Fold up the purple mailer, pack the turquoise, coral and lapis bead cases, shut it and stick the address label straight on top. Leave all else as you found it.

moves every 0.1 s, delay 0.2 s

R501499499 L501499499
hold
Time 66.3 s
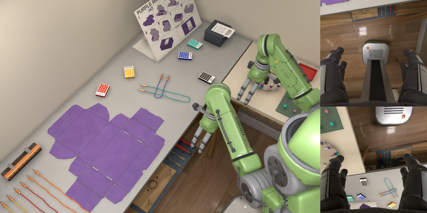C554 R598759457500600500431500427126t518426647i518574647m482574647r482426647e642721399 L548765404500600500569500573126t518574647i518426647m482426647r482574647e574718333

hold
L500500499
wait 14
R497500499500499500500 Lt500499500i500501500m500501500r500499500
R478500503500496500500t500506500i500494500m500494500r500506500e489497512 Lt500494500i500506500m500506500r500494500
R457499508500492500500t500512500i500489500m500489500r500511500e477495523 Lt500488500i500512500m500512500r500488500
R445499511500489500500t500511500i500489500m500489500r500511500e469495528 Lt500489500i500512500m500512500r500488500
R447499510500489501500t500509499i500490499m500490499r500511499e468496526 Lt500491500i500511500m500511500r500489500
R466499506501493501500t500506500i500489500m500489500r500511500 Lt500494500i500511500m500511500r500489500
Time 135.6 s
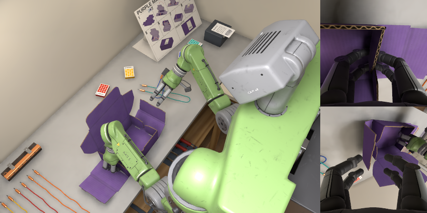C554 R499776460442575468474446420048t518468646i518532647m482532647r482467646e568748413 L452812392493599490446488417000t518499642i518485644m482494641r482508642e504747337

hold
R499502500
R501513503
R504525507
R505532509
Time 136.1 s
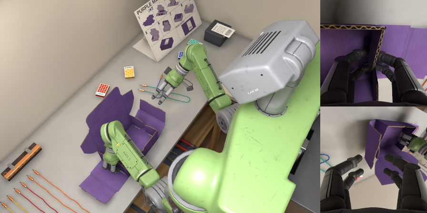C554 R500778460443576469474447420048t518468646i518532647m482532647r482467646e569748413 L452812392493599491446488417000t518499642i518485644m482494641r482508642e504747337

R504533507
R500528501
R495521492
R488510482
R483501475
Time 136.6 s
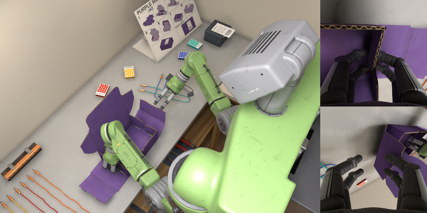C554 R501792462443575468474446420048t518468646i518532647m482532647r482467646e569752412 L452812392493599490446488417000t518499642i518485644m482494641r482508642e504747337

R481496472
R481495471
R481499471501501499500
R481503471502501499500
R481508471504502498500
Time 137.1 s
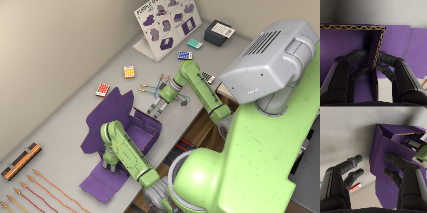C554 R492791448443576470473448419048t518468646i518531647m482532647r482467646e571754405 L452812392493599490446488417000t518499642i518485644m482494641r482508642e504747337

R482512472506503496500
R486517476511506492500i500500499
R490520482515507490500
R495515490511505493500
R498506497505502497500i500499500
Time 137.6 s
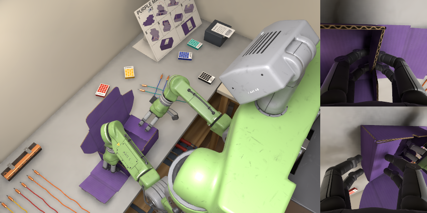C554 R485798436450585486462463415050t518468646i518534646m482532647r482467646e575755397 L452812392493599491446488417000t518499642i518485644m482494641r482508642e504747338

hold
Ri500498501
R500502500501501500500t500502500i500500501m500497500r500502500
R500505497505502497500t500505500m500495500r500504500
R501508495509504494500r500504500
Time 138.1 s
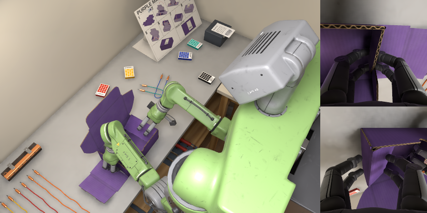C554 R484799435452587491459468414051t518468646i518535646m482531647r482468646e576755397 L452812392493599491446488417000t518499642i518485644m482494641r482508642e504747338

R501510496511505492500t500505500m500495500r500504500
R500510498511506492500t500505500i500499500m500495500r500504500
R500509500511505493500m500495500r500504500
R500508501510505494500t500499500m500495500r500504500
R500508501508504495500m500500501r500504500
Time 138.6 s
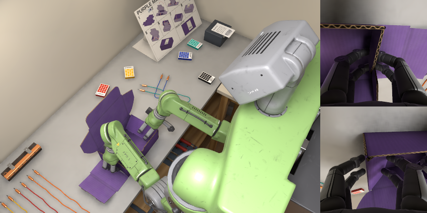C554 R485804434462592510449489415044t518476647i518536647m482524647r482474646e578756396 L452812392493599491446488417000t518499642i518485644m482494641r482508642e504747338

R500507502506503496500t500498500m500501500r500504500
R501506503r500504500
R501505503r500504501
R502504503501500499500r500504500
R502502503r500504500
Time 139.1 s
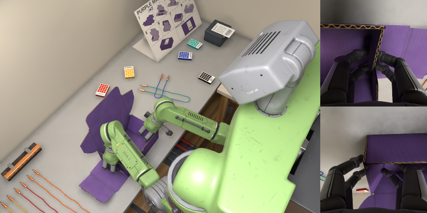C554 R486806435468593520445499416046t518474647i518535647m482525647r482479646e577756396 L452812392493599491446488417000t518499642i518485644m482494641r482508642e504747338

R502501503m500499500r500505500
R502501503i500499500m500499500r500505500
R502500503i500499500m500499500r500505500
Ri500499500m500499500r500505500
R501500502499500500500i500499500r500505500
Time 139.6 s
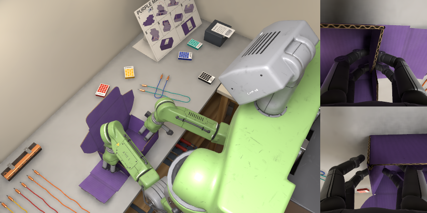C554 R486806436468593521445500416048t518474647i518537647m482529647r482486647e577756396 L452812392493599491446488417000t518499642i518485644m482494641r482508642e504747338

R501501502497499501500i500499499m500498499r500501499
R501502502493497504500t500510498i500484497m500484496r500513494
R501502503490495507500t500519493i500470492m500470489r500525486
R501503503487494508500t500524490i500461487m500461483r500533480
R502503503487493509500t500516493i500468489m500467485
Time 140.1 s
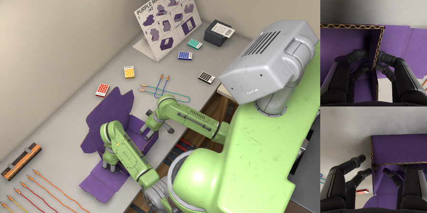C554 R487807437463592512449490415032t518483644i518531646m482525646r482490645e578756395 L452812392493599491446488417000t518499642i518485644m482494641r482508642e504747338

R501503502487493509500t500508496i500475490r500530482
R501502501490494507500t500505498i500478491r500528484
R500501499499499501500i500477491m500471486r500527486
R499501497508503494500t500503499m500470485
R498500495512505491500i500484493m500474487r500524487
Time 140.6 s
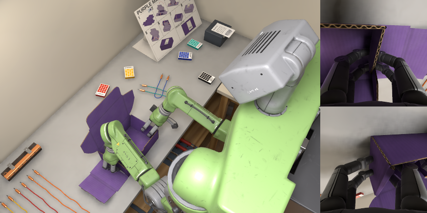C554 R487808438453588494457471414008t518495639i518518643m482517644r482495642e578756395 L452812392493599490446488417000t518499642i518486644m482494641r482508642e504747338

R498501495512505491500i500488495m500477488
R498502496509504494500r500525485
R498503497506502496500t500503499i500490496m500479489
R498505497r500526485
R498507498i500491496
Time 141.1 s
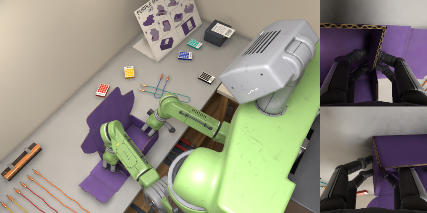C554 R487808438464592514448493415005t518494640i518514642m482514643r482495643e578756395 L452812392493599490446488417000t518499642i518486644m482494641r482508642e504747338

R499508498
R499510498r500525486
hold
Ri500487495
Rt500504498r500525486
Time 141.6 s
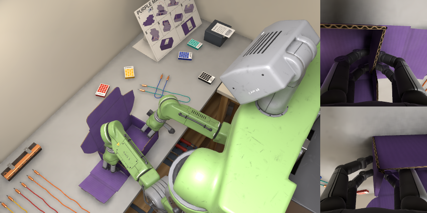C554 R487808438463592515447493415004t518494640i518514641m482513643r482495642e578756395 L452812392493599491446488417000t518499642i518485644m482494641r482508642e503747338

hold
Rt500502500i500491497m500482492r500522488 Lt500490494i500513496m500508496r500491496
Rt500498501i500496499m500487494r500518491 L500506499t500497498i500505499m500503499r500497499
Rt500496502i500500501m500491496r500515494 L500502500500500500500t500501500i500500501m500499500r500501500
Rt500495502i500502501m500494497r500512495 L500499502t500501500i500499500m500499500r500501500
Rt500495502i500504502m500495499r500511497 L499497503500499501500t500501500i500498500m500498500r500501500
Rt500496502i500504501m500497499r500510497 L499495503t500501500i500497500m500498500r500502500
Rt500497501i500504501m500497499r500508497 L500492502501500501500t500508500i500494500m500493501r500507500
Rt500497501r500507498 L500479500504500498500t501521502i500487501m500484503r500515502
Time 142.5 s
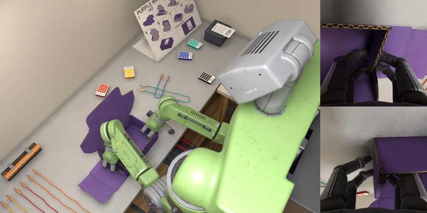C554 R486810438464592515448493415015t518487643i518518643m482515643r482495643e579756395 L452811393492599490447488416003t518502643i518483645m482491642r482510643e503747338

Ri500503501m500497500 L500466499506500496500t501525503i500483502m500480504r500519503
Rr500506498 L499457499508500495500i500488502r500515503
L500458499508500494500i500494501m500492502r500507502
Ri500501500 L500460501509500493500t500503501i500501500
Rt500499500i500501500m500496499r500505498 L503465507512500491500
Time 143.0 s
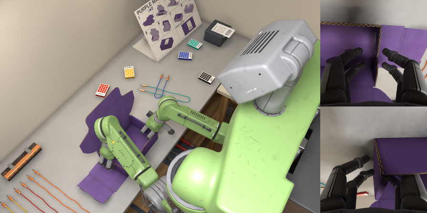C554 R487810437464592515448493415021t518484644i518521644m482517644r482495643e578756395 L452795394498600501446500416045t519528646i518467647m482471646r482530646e503742336

L508477520518498488500i500503500
Ri500501500 L514488533524496485500t500501500
Rm500497499 L517494540528495484500
L518495541530495484500
L518496541530495484500
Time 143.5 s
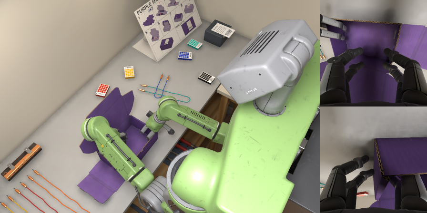C554 R487810437465592515448493415023t518483644i518523645m482517644r482495643e578756395 L457784407518592535454539421044t519530647i518470647m482470646r482530646e501740333

R500501498 L518496542529496484500
L519497544527496485500
L520500546523496488500
L523503551514497493500
L525506552
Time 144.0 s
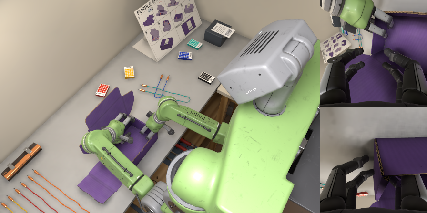C554 R486811437465592515448493415024t518483644i518523645m482518644r482495643e578756395 L467781430535559573475581447045t519530646i518470647m482470646r482530646e502746332

R500501499500500500500 L518504535
L508502514
L502501501
L501500499
hold
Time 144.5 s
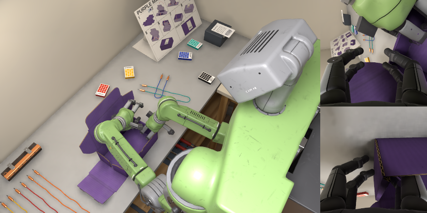C554 R486811437465592515448493415024t518483644i518523645m482518644r482496643e578756395 L474783445535555576477584450045t519530646i518470647m482470646r482530646e501746338

hold
L502504498t500496500i500504500m500504500r500496500
L504508497501501500500t500490500i500510500m500509500r500490500
L504509497t500488500i500512500m500511500r500488500
L502508499t500488500i500512500m500511500r500488500
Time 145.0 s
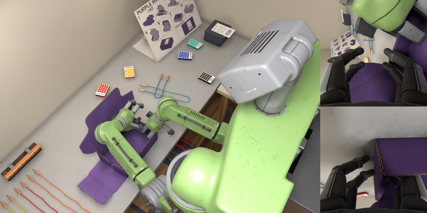C554 R486811437465592515448493415024t518483644i518523645m482518644r482496643e578756395 L475784444535554576477584451037t519526647i518473647m482474646r482526646e502747338

L500508499t500497499i500505499m500505499r500495499
L500508499t500489496i500516494m500516494r500484494
L500508499t500498500i500503500m500503500r500498500
L501508499t500495499i500507498m500506498r500493498
L501507499t500489496i500516493m500515494r500484493
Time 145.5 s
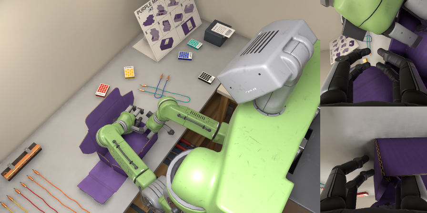C554 R486811437465592515448493415024t518483644i518523645m482518644r482496643e578756395 L475789444536554576477584451005t519511644i518490644m482490643r482509644e502747338

L501507500t500500501i500500501m500500501r500500501
L500508500t500505503i500492504m500494504r500508504
L500509499i500491504
L500510498
Rt500505500i500495499m500491498r500509498 L501514498t500506502r500508503
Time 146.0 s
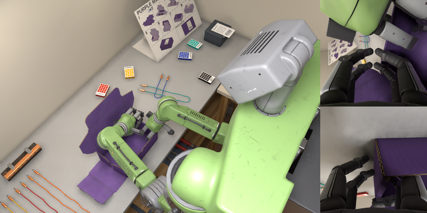C554 R486811437465592515448493415024t518483644i518523645m482518644r482496643e578756395 L475792445536554576477584452005t519509645i518488646m482488646r482508644e501748338

L501516499t500508502m500499500r500511503
L501517498t499512504r500514505
L501518498t499515506r500517506
L501520498t499519507r500521507
L501521498t499522508r500524508
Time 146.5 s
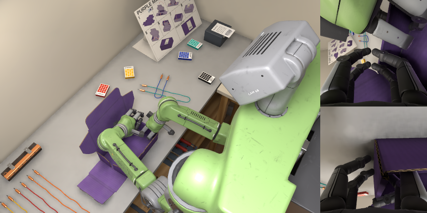C554 R487810437464592515448494415015t518488644i518519644m482517645r482496644e578756395 L474794444535553577477585452000t519502641i518486646m482486647r482502641e501748339

L501521498t499526509r500528509
Rr500510496 Lt499529510r500531510
R498502502 L498502502500500500500t499532510r500534510
Lt498535510r500536510
Lt498533508r500534508
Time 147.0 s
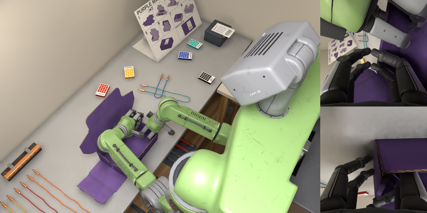C554 R487811437464592515448494415015t518488644i518519644m482517645r482496645e578756396 L474793444535553577477585453004t519506643i518486647m482486647r482506643e501748338

Lr500528505
Lt499525505
hold
L502517499t500523504r500524504
L504529497497501499500t500522503r500523504
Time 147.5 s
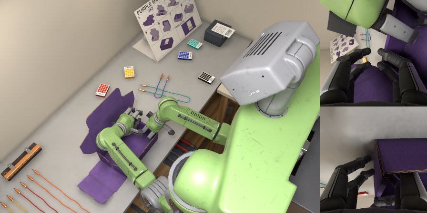C554 R487811437464592515448494415015t518488644i518519644m482517645r482496645e578756395 L473791445535552578477585454014t518516648i518486647m482486647r482517647e501748339

L506544495495502499500r500522504
R498501501 L506546495t500523504
L507540496
L507534496496501498500t500536510r500537510
R498502503 L498502503500500500500t500539511r500541511
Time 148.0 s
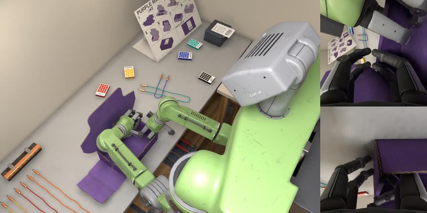C554 R487810437464592515448494415015t518488644i518519644m482516645r482495645e578756396 L473795444535553577476585453000t518501640i518486647m482486647r482502641e500748340

Lt501542512r500544511
Lt500539509r500541508
L501516500
Ri500499500 Lr500531503
L502517499t499527504r500529503
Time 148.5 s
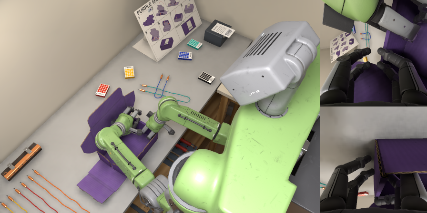C554 R487810437464592515448493415015t518488644i518519644m482517645r482496645e578756395 L472791445534552578476586454014t519516647i518486647m482486647r482517649e500748340

L502517499t499525504
L503516499t499524504r500527503
L503515498t499522504r500526502
Lt498521504r500524502
Lt498519503r500523502
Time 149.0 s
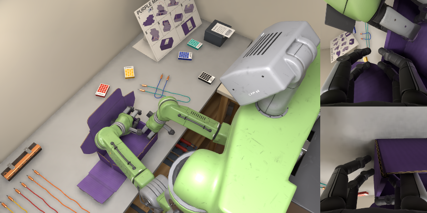C554 R487810437464592515448493415015t518488644i518519644m482517645r482496645e578756395 L472791445534552578476585454016t519518648i518486647m482486647r482518649e500748339

Lt498518503r500521502
Lt498516503r500520503
Lt499505501i500502499m500502499r500506501
Lt500495498i500507497m500507497r500492497
Lt500490497i500513495m500513495r500486495
Lt500491497i500515494m500515494r500485494
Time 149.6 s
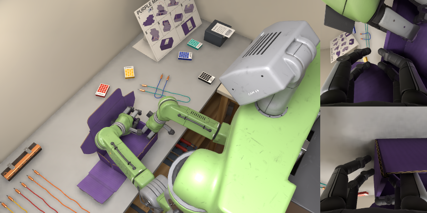C554 R487810437465592515448493415015t518488644i518519644m482517645r482496645e578756395 L472792445534552578476585453011t518514646i518487646m482487646r482516646e500748339

Lt501497499i500509496m500509496r500491497
Lt501501501i500504498m500503499r500496499
Lt500503501i500502499m500501500r500498500
Lt500504502i500500501m500499501r500500501
Lt500505502i500499501m500497501r500502501
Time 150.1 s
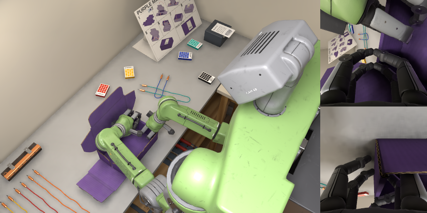C554 R487811438465592515448493415015t518488644i518519644m482517645r482496645e578756395 L472794445535553578476585453000t518505643i518493644m482494644r482507643e500748339

Lt500506503i500498501m500497501r500503502
Li500498501m500497501r500504502
Lt500506503i500497501m500497501r500505502
Lt500507503
hold
Li500498500m500498500r500505502
hold
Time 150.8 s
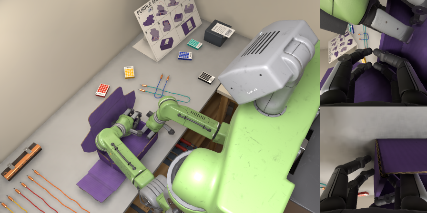C554 R487811438465592515448493415015t518488644i518519644m482517645r482496645e578756395 L472794445535553578476585453003t518506644i518488646m482488646r482508644e500748339

hold
hold
Lr500505502
Lm500500501
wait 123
Rt500502499i500495499m500488496r500512494
Rt500510495i500484494m500478490r500522487
Rt500514492i500477490m500471485r500528481
Rt500511494r500529481
Rt500506497
hold
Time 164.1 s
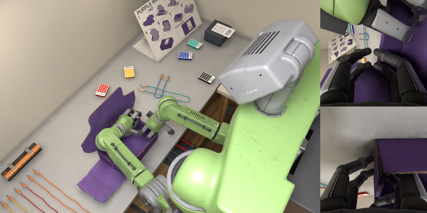C554 R487811437465592515447493415004t518496640i518516643m482515644r482496644e578756395 L472794445534553578476585453003t518506644i518487646m482487647r482508644e500748339

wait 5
L502500500
L502495500
Rr500529480 L504493500499501499500
L506492500498502499500
Ri500481491r500529481 L508492501498502500500i500499501
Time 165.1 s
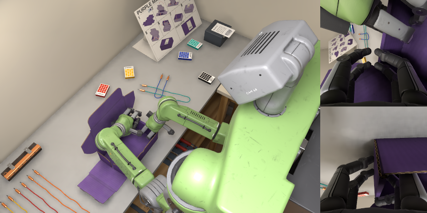C554 R486811438464592515447493415004t518496640i518516643m482516644r482497644e578756395 L472792445535553577476585453008t518511646i518487646m482487647r482511646e500748339

Rm500472485 L509493500498502500500r500501501
L507496500
hold
hold
hold
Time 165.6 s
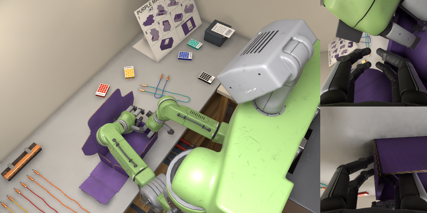C554 R486811438465592515448493415004t518496640i518515643m482516644r482497644e578756395 L476790446537555575476584451011t518513646i518486647m482487647r482513647e501747340

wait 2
L502498498
L502498497
L502499498
L501499499
hold
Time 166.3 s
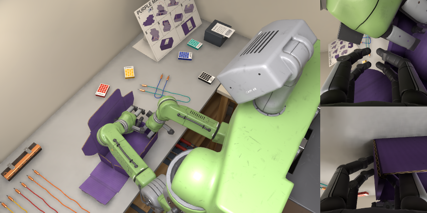C554 R486811438465592515448493415004t518495640i518515643m482516644r482497644e578756395 L476789445537555575476584451011t518513646i518486647m482487647r482513647e501747339

hold
L497501499500498500500
L494502499500496500500
L495504499500496500500
L499506499
R500501499 L501508499
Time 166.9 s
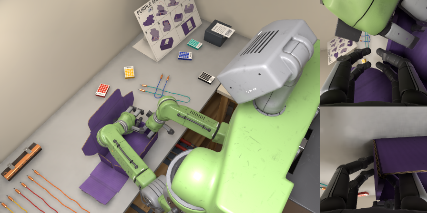C554 R486811438465592515448493415004t518495640i518515643m482516644r482497644e578756395 L474790445534555576478584450011t518513646i518486647m482487647r482513647e502748338

R500502499 L501509499
L500510499
R501503499r500528481 L501512499r500504501
R500504499 L501513499t500504502r500507502
Ri500482491 L501514499t500507503r500510503
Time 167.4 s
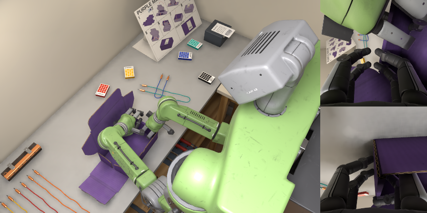C554 R486811438464592515448493415004t518495640i518515643m482515644r482496644e578756396 L474793445534555577478584450006t518508644i518486647m482487647r482506644e502748338

R501505499 L500516499t500510505r500513505
L500517499499500499500t500513506r500516506
R501506499r500529481 L501518499t500517507r500520508
L501518499t499521508r500523509
L501518499t499524508r500526509
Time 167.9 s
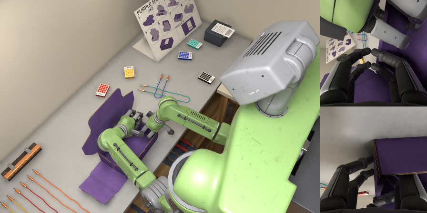C554 R486811438464592515447493415004t518495640i518515643m482515644r482496644e578756396 L474795444534554577478584451000t519501642i518486647m482487647r482501641e501749339

Lt499527509r500529510
Lt499529509r500532510
Lt499532509r500535510
Rt500505498i500487494m500478490r500523487 L502518500t498534509m500499500r500538509
R500504499t500502499i500495498m500492497r500508496 L502511500t498542507i500494500m500493500r500546507
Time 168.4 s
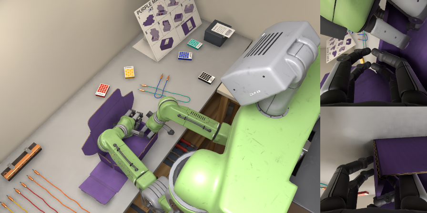C554 R486811438464592515447493415004t518495640i518515643m482515644r482496644e578757396 L473794444533554578478584451001t519503643i518486647m482487647r482502642e501749339

R499503499500500499500t500499500i500501500m500501500r500499500 L502504500t498550504i500489500m500488500r500554504
R498501498t500499500i500501500m500501500 L502497500t498550502i500484500m500484500r500560499
R498499498500500500500t500498500i500501500m500501500r500499500 L500493496t498545499i500486500m500486500r500554496
R497497499t500498500i500501500m500501500r500498500 L498490490
R498497499t500493502i500505501m500504500r500492501 L496487483
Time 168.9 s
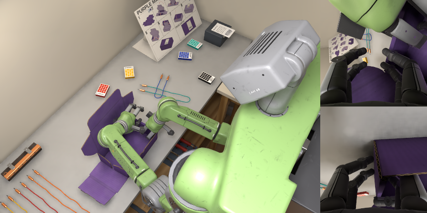C554 R486811437464592515447493415009t518494641i518518644m482519645r482495645e578757396 L474787446533554577478584451047t518535647i518472647m482472647r482535647e502747338

Rt500483504i500516502m500513501r500480502 L491483469t501500500i500507498m500507498r500489500
Rt500479504i500517502m500515501r500476501 L484478454500501501500t501469499i500521494m500521494r500455499
Rt501483504i500512502m500511501r500480501 L479487440495502503500t501492501i500499500m500499500r500492503
R500499499500500498500t501490502i500504501m500504501 L473494436491503505500t501500500r500503501
R494501499496500488500i500499500 L469499435487504507500t500501501r500508501
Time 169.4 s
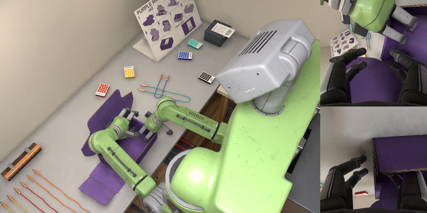C554 R485810437464592515447493415046t518472645i518534646m482532646r482472646e578756395 L467780428533557575477582447039t518535646i518481644m482481644r482535646e504747330

R487502498493499477500t500498500i500498500 L467502436485505507500t500495500i500494501m500494501r500492500
R485503497493499474500 L465504436483505508500t500495500r500488500
R488505496494499478500t500499500 L465504435483505508500t500495500r500488500
R494507496495500486500 L467503434483505508500t500495500r500495500
R499509497497500492500i500503501 L469504435484505508500t500497499i500504499m500504499r500496499
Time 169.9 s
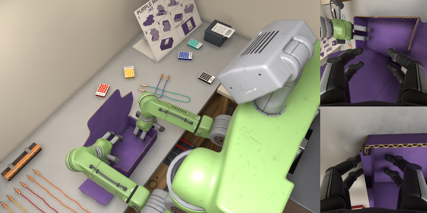C554 R481812436495600506448503415047t519468646i518531645m482533647r482467647e556752404 L450782394529578556463563431052t518536647i518468647m482468647r482536647e500743325

Ri500505502 L470511439487504507500t500488497i500517496m500517496r500483496
R503508499i500506502m500502501 L471522444492503504500t500499500i500499500m500499500r500499500
Ri500507502m500503501 L472539451499502500500r500502501
Ri500508502m500504501 L476549460505501496500
R504508499500500499500 L486536476
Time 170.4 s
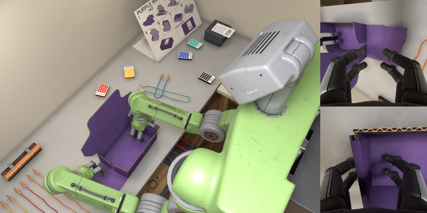C554 R480812435501600503448503415046t519467646i518529645m482531646r482467647e551750406 L435791364525587541454549425042t518530646i518472646m482472646r482529646e494742321

Ri500509503m500504502 L495514490
R504508499i500510503m500505502
Ri500511503
Ri500511503m500506502 L501500501500500500500
Ri500512503
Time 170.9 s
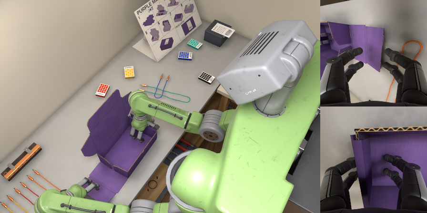C554 R480812435501600502448502415047t519467646i518530646m482532646r482467647e552750406 L432800358528585545456553427048t518532647i518468647m482468646r482531647e490744319

L499506500
Ri500512502 L499515500
Ri500513502m500506502 L501521502
L503520505
Ri500514502 L506514509
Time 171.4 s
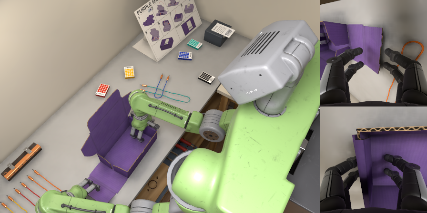C554 R480812435501600502448502415047t519467646i518530646m482532646r482467647e551750406 L432805359529585545456553428048t518532647i518468647m482468646r482531647e489746319

Ri500514502 L509507514
Ri500515502m500506502 L512497517
L511487517
Ri500515502m500507502 L510476515
Ri500515502 L508467514
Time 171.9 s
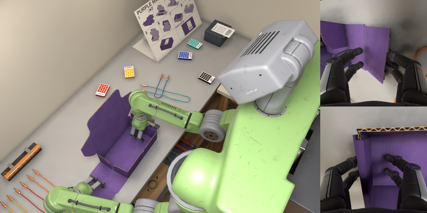C554 R480812435501600502448502415049t519467646i518532646m482532647r482467647e552750406 L436807365528585544456553427048t518532647i518468647m482468646r482531647e493747321

L509464515500500500500
L512466520499500501500
Ri500515502 L515469525498500501500
L517472527497500501500
L518477530496501502500
